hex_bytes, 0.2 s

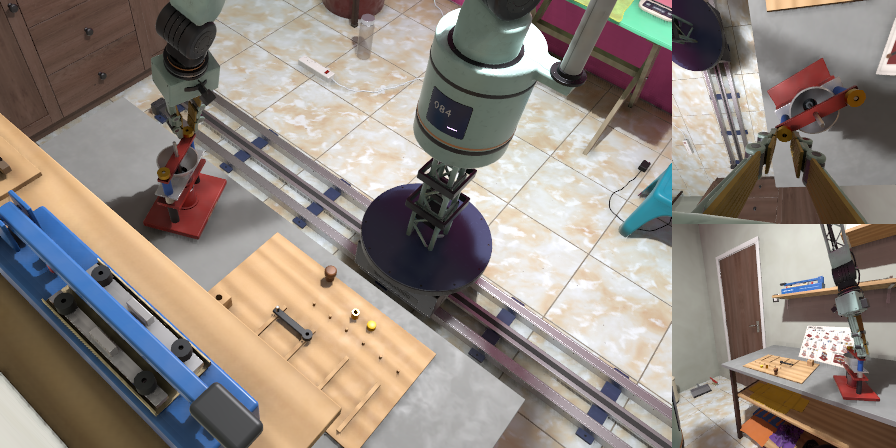R -291 1038 1044, -16 96 21, -80 0 -61, 27. Camera 1262, 6 80 59, 100 -7 0

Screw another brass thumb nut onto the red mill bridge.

7FD805801800800800BFA
